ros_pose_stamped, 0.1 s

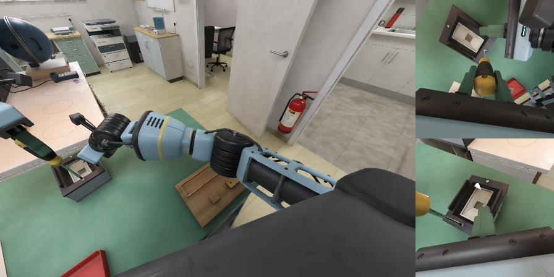R 560 275 118, 32 71 -63, 91 -41 -1, 0. L 499 306 238, -1 0 -100, -63 -78 1, 33. Base. Head -18 47. Camera 167 -24 500, 65 -21 -73, -31 -95 0
right_pose: {position: {x: 0.5596, y: 0.2754, z: 0.1181}, orientation: {x: -0.758, y: -0.488, z: -0.361, w: 0.236}}
right_gripper: {position: 0.0000}
left_pose: {position: {x: 0.4992, y: 0.3062, z: 0.2376}, orientation: {x: 0.942, y: -0.335, z: -0.004, w: 0.002}}
left_gripper: {position: 0.0330}
base: {forward: 0.0000, left: 0.0000, turn_left: 0.000}
head: {pan: -0.312, tilt: 0.816}

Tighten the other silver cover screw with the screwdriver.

right_pose: {position: {x: 0.5595, y: 0.2751, z: 0.1182}, orientation: {x: -0.759, y: -0.488, z: -0.361, w: 0.236}}
right_gripper: {position: 0.0004}
left_pose: {position: {x: 0.4986, y: 0.3043, z: 0.2386}, orientation: {x: 0.996, y: -0.088, z: -0.004, w: -0.001}}
left_gripper: {position: 0.0002}
head: {pan: -0.309, tilt: 0.817}
